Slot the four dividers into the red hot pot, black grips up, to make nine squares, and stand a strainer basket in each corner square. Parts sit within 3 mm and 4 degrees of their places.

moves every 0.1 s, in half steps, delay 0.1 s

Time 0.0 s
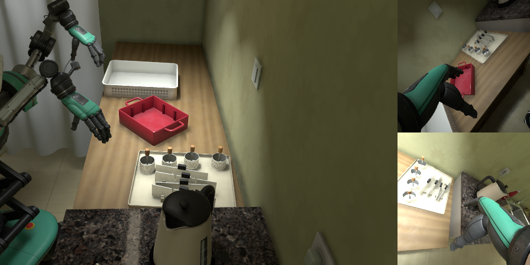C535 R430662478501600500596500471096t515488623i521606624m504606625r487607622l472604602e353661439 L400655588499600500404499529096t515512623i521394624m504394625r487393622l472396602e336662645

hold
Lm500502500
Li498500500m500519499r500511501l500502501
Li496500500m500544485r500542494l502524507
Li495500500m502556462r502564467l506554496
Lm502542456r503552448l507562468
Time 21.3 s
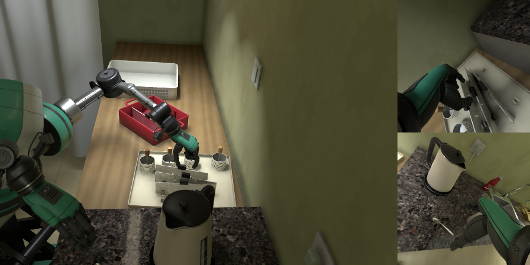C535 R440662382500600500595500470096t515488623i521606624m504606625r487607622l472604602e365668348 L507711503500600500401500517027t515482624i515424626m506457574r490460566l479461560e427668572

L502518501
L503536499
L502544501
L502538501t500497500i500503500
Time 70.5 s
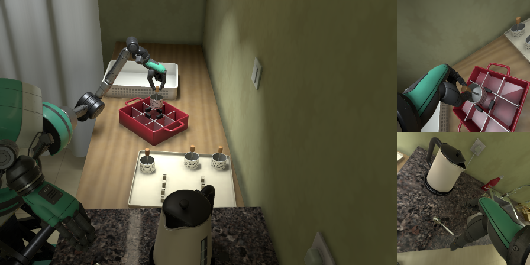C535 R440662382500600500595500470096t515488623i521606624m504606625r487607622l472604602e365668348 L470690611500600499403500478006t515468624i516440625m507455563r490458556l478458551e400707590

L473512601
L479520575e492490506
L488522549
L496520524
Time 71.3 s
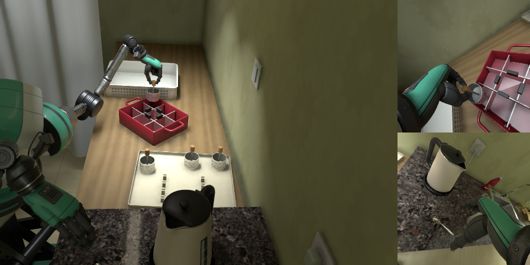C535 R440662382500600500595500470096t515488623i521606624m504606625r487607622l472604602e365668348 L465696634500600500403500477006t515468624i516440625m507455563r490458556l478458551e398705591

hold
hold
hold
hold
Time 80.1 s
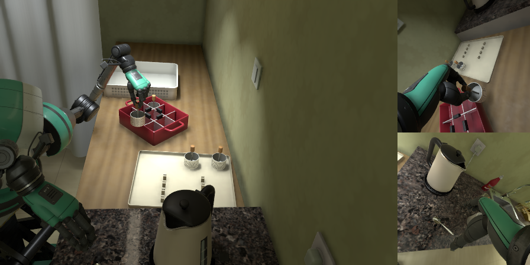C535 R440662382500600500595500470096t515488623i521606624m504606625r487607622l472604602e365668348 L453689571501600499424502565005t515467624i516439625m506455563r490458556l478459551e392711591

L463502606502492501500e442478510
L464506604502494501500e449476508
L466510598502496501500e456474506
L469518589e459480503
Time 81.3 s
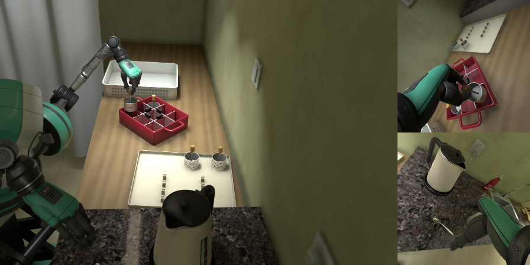C535 R440662382500600500595500470096t515488623i521606624m504606625r487607622l472604602e365668348 L440695608500600500420500560005t515467624i516439625m506455563r490458556l478459551e371702593

hold
hold
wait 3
L497514501503500499500
L499532504
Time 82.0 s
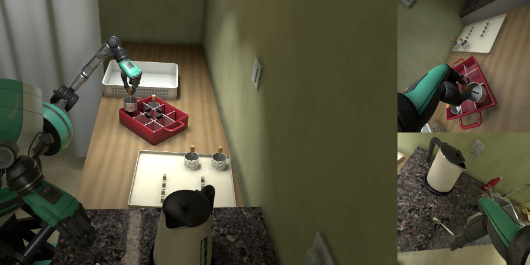C535 R440662382500600500595500470096t515488623i521606624m504606625r487607622l472604602e365668348 L440695608500600500420500559005t515467624i516439625m506455563r490458556l478459551e371702593

L499546504
L499554502
L500558500
L500554500
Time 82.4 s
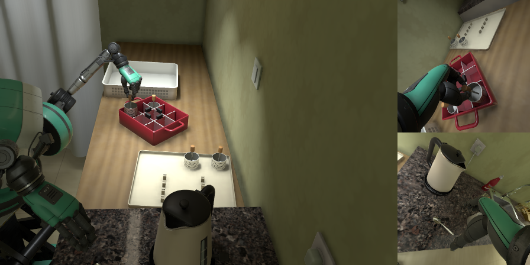C535 R440662382500600500595500470096t515488623i521606624m504606625r487607622l472604602e365668348 L440704608500600501420500560005t515467624i516439625m506455563r490458556l478459551e367706592

L500540500e478516491
L500528500e483506494
L500516500
L500508500t501490498i501509498
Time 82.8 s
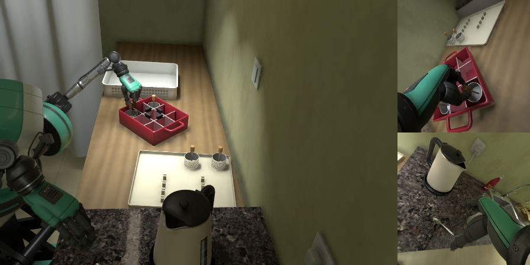C535 R440662382500600500595500470096t515488623i521606624m504606625r487607622l472604602e365668348 L440714608501600501420500560005t515467624i516439625m506455563r490458556l478459551e363710590

L498504499t500497499i500503499
L498502499t500501500i500500499
Lt500502500i500499500
L500500500t500502500i500498500
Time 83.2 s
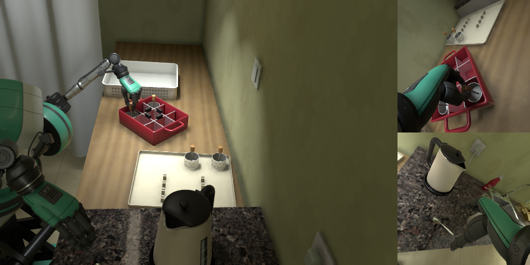C535 R440662382500600500595500470096t515488623i521606624m504606625r487607622l472604602e365668348 L440715608501600501420500559007t515468624i515438625m506455563r490458556l478459551e362710590

Lt500502500i500498500
Lt500505500i500495500m500500502r500501501l500501501
Lt500506500i500494500r500503503l500501504
Lm500501507r500501506l500501503
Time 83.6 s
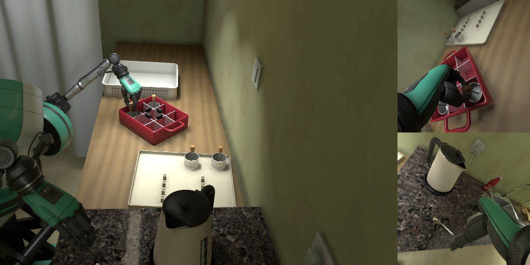C535 R440662382500600500595500470096t515488623i521606624m504606625r487607622l472604602e365668348 L440715608501600501420500559013t515472625i515434625m506455564r490458557l478459552e362710590

Lt500503500m500501504r500501505l501501506
Lm500501508
L500498500r500500502l501501504
L500494500m500500505r500500502l500500502
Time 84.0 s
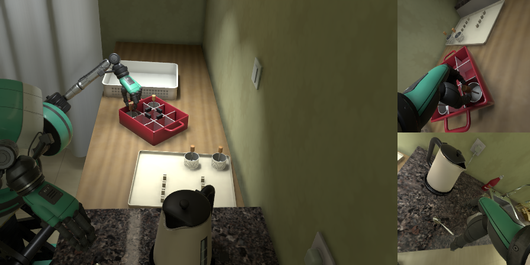C535 R440662382500600500595500470096t515488623i521606624m504606625r487607622l472604602e365668348 L440715608501600501420500559017t515476624i515430625m506457571r490460563l479461558e362710590

L500480500r500500502
L501464498r500500502
L513452485r500500502
L532450468500498500500
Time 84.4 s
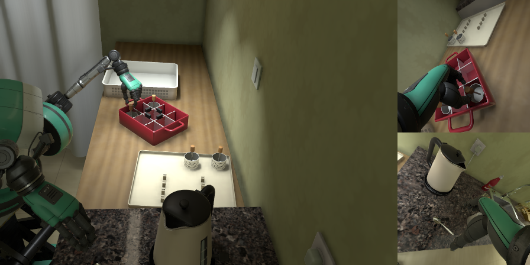C535 R440662382500600500595500470096t515488623i521606624m504606625r487607622l472604602e365668348 L440711608501600501420500559018t515476625i515430625m506457574r490460565l479461559e364709591

L555464447500494500500
L571482431500490500500
L578494424500488500500e527484507
L580500423500488500500e527478507
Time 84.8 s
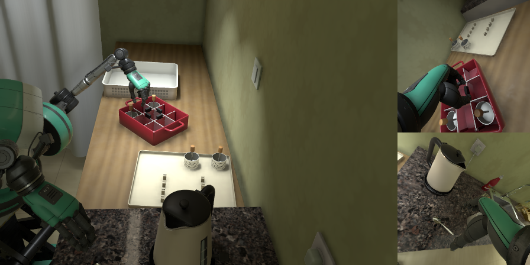C535 R440662382500600500595500470096t515488623i521606624m504606625r487607622l472604602e365668348 L451704598500600501417500556018t515476625i515430625m506457574r490460566l479461559e371706593

L580502423498488499500
L580502423499486497500
L580504423501486498500
L581502421501486498500
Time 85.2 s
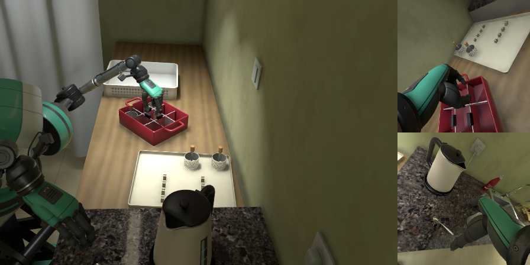C535 R440662382500600500595500470096t515488623i521606624m504606625r487607622l472604602e365668348 L467704582500600501412500548018t515476625i515430625m506457574r490460566l479461559e378701594

L581502421498488499500
L580502423498488499500
L580502423499486497500
L580502423501486498500
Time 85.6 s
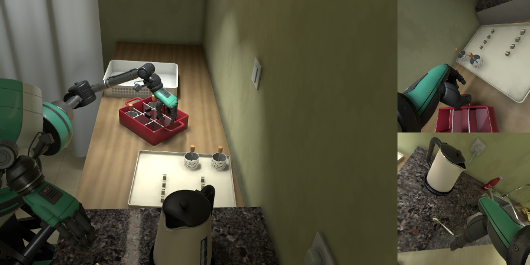C535 R440662382500600500595500470096t515488623i521606624m504606625r487607622l472604602e365668348 L486705564499600500408499539018t515476625i515430625m506457574r490460566l479461559e391695594

L580502423501486498500
L580502423501488498500
L576504428499490497500
L570508435498492499500
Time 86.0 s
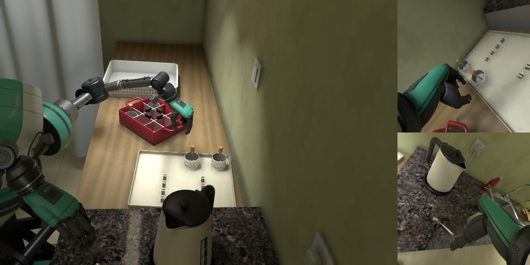C535 R440662382500600500595500470096t515488623i521606624m504606625r487607622l472604602e365668348 L503706547500600501405500531018t515476625i515430625m506457574r490460566l479461559e407687589

L554510450
L536510468
L518510485501500498500
L508508494
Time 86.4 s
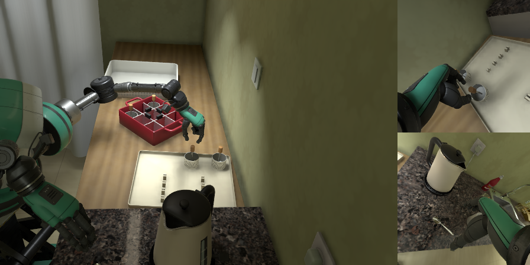C535 R440662382500600500595500470096t515488623i521606624m504606625r487607622l472604602e365668348 L513708538499600500404499528018t515476625i515430625m506457574r490460566l479461559e418682583

L503504499
hold
hold
hold
hold
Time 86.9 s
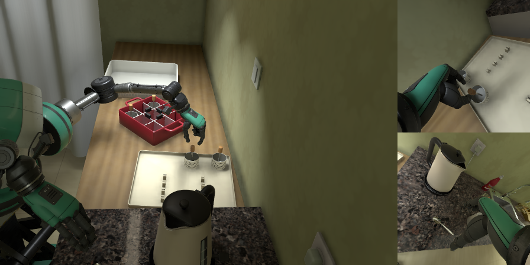C535 R440662382500600500595500470096t515488623i521606624m504606625r487607622l472604602e365668348 L513709537500600500404500528018t515476625i515430625m506457574r490460566l479461559e418682583

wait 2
L498512499
L498526499
L499530502
L500526500t500497500i499503500
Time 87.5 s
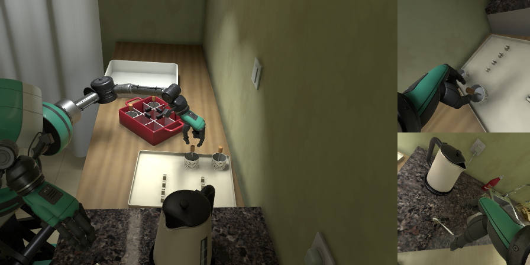C535 R440662382500600500595500470096t515488623i521606624m504606625r487607622l472604602e365668348 L513712537500600500404500528018t515476625i515430625m506457574r490460566l479461559e418683583

L498522499t500494500i499505500
L498516499i500505500
L500508500t500495500i500506500
Lt500496500i500506500
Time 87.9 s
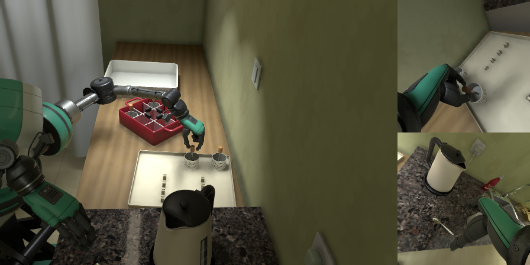C535 R440662382500600500595500470096t515488623i521606624m504606625r487607622l472604602e365668348 L513717537500600500404500528010t515471625i515435626m506457574r490460566l479461559e417684584

Lt500496500i500506500
Lt500495500i501506500
Lt501497499i501504499
Lt501492497i501508497m500500498r500499498l500500498
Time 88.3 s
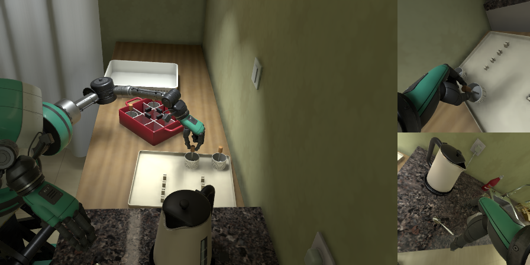C535 R440662382500600500595500470096t515488623i521606624m504606625r487607622l472604602e365668348 L513717537500600500404500528006t515468625i515439626m506456574r490460566l479461559e417684584

L500498500t501488496i502512496m500500497r500500497
L500486500i502511496l501500497
L498468499t501487496i502512496m500500497r500500497
L498444499m500500497r500500497l501499498
